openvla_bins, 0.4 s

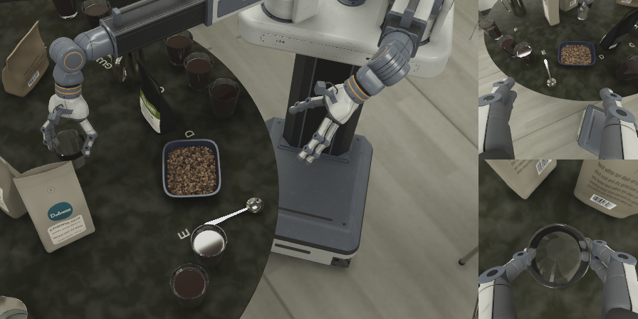R -418 -31 1499, -13 83 54, -97 -22 11, 68, tips 0 -44 145, 12 41 147, -12 41 147. L 137 -61 1364, -69 53 48, -12 -75 66, 126, tips 0 75 145, 12 -74 147, -12 -74 147. Camera 1297, 4 -58 -81

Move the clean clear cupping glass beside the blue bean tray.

187 129 100 128 111 102 107 128 128 128 128 128 128 128 128 128 128 128 128 128 128 128 255 128 128 128 128 128 128 128 128 128
